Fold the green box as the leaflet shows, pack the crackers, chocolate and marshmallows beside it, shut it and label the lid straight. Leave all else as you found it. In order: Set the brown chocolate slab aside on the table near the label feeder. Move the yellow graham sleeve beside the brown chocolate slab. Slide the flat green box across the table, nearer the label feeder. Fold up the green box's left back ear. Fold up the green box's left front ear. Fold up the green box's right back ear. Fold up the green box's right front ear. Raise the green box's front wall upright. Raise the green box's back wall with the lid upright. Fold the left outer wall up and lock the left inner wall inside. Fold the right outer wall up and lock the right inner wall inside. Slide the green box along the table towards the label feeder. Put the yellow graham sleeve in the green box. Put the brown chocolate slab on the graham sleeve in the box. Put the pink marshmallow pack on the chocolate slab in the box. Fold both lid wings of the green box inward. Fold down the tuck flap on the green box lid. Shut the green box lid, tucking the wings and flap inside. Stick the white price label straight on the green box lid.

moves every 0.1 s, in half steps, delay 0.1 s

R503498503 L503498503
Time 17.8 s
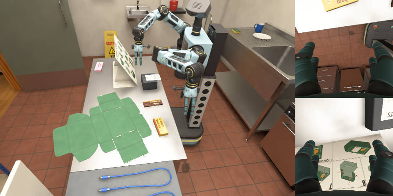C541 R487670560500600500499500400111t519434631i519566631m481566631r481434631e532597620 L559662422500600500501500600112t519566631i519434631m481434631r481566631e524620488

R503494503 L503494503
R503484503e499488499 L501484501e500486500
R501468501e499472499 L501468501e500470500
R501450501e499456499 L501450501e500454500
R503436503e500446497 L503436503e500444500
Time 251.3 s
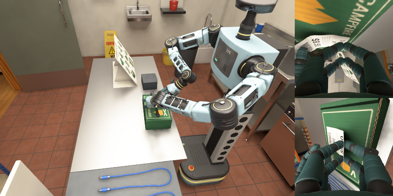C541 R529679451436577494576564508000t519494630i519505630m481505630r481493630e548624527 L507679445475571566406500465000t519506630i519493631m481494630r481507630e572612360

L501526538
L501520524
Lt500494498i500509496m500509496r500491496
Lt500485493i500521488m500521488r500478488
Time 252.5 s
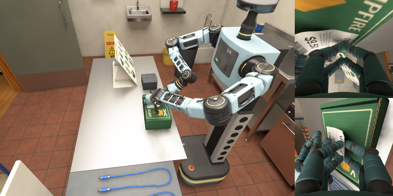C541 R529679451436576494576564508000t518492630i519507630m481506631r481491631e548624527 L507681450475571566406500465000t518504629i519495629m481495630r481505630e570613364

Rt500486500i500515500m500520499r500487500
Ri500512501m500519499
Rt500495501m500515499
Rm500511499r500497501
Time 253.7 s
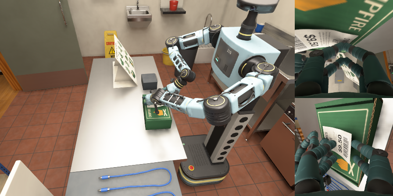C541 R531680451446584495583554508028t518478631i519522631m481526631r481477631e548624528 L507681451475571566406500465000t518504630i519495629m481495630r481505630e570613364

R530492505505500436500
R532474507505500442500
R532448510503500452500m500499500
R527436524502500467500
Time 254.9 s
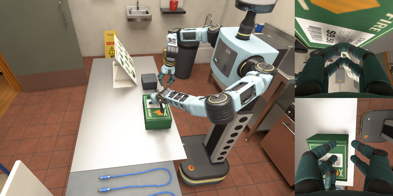C541 R533666484491600498599509510028t518478631i519522631m481523631r481477631e558615560 L517680452475571566406500465000t518504630i519494630m481496630r481505630e572607360

L506516497
L511504497
L527492499
L542486501
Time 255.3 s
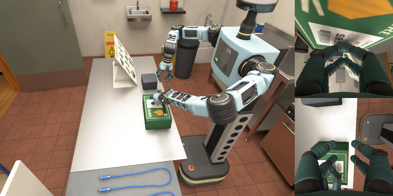C541 R532666488492600499599509510028t518478631i519522631m481523631r481477631e559614561 L519681452475570566406500465000t518504630i519495630m481496630r481505630e572607360

L558490505e503466492
L555500505t500479488i500530480m500528481r500472481
L540516503t500477486i500533476m500531478r500469478
L521522502
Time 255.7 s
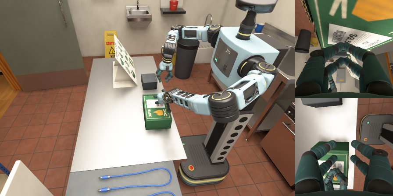C541 R532666488491600499599509510028t518478631i519522631m481523631r481477631e559614561 L526680453475571566406500465000t518504630i519495630m481495630r481505630e573603359

hold
hold
L504512501
Li500532477
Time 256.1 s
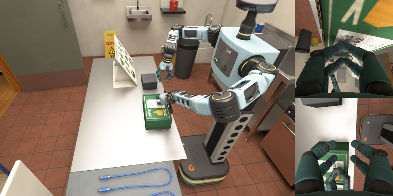C541 R532666488491600499599509510028t518478631i519522631m481523631r481477631e559614561 L527681453475570566406500465000t518504630i519495630m481496630r481505630e573604359

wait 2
L501474499494504497500t501482489i500528481m500526482r500474482
L499442493489506497500t501501497i500506495m500505495r500495495
L496424473482512496500t501519501i500479501m500478501r500522501
L501430449475516494500t500530501i500470501m500470501r500531501
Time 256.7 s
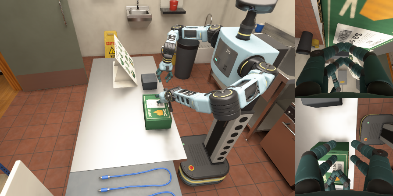C541 R532666488492600499599508510028t518478631i519522631m481523631r481477631e559614561 L527675452477574563406499467001t519510630i519493629m481492629r481509629e573599358

L507446415470520493500i500470502m500471502r500528502
L508458383466522491500t500516500
L510468345466522491500e563476444
L514474311466522491500r500503500e580480436
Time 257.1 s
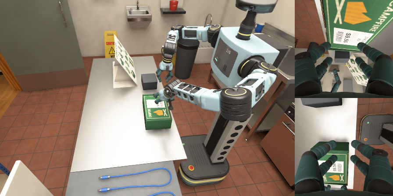C541 R532666488491600499599509510028t518478631i519522631m481523631r481477631e559614561 L528668435487585551403498478056t519536631i519464631m481464631r481535631e580594351

L520482277466522491500i500499500e597488430
L523486265466522491500e600498436
L522492319e571504458
L515496396484510496500
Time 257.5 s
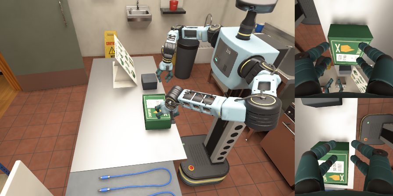C541 R532665487491600499599509510028t518478631i519522631m481523631r481477631e559614561 L531666400495593537401499489058t519537631i519463631m481463631r481537631e596593340

L508498459492504497500
hold
hold
hold
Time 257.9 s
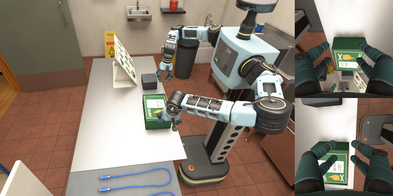C541 R532666488492600499599509510028t518478631i519522631m481523631r481477631e559614561 L531666395497594534400500490058t519537631i519463631m481463631r481537631e598593339

hold
L503500500
hold
hold
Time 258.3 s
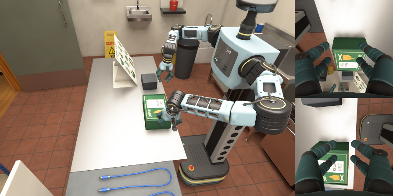C541 R532666487491600499599509510028t518478631i519522631m481523631r481477631e559613561 L531666394497594534400500490058t519537631i519463631m481463631r481537631e597593340

hold
hold
hold
hold
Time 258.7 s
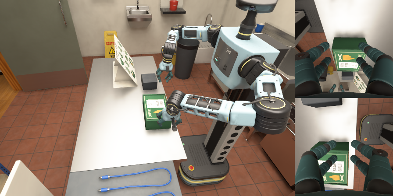C541 R532666487491600499599509510028t518478631i519522631m481523631r481477631e559613561 L531666395497594534400500491058t519537631i519463631m481463631r481537631e597593340

hold
hold
hold
hold
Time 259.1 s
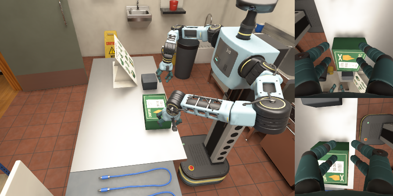C541 R532666487491600499599509510028t518478631i519522631m481523631r481477631e559613561 L531666395497594534400500491058t519537631i519463631m481463631r481537631e597593340

done
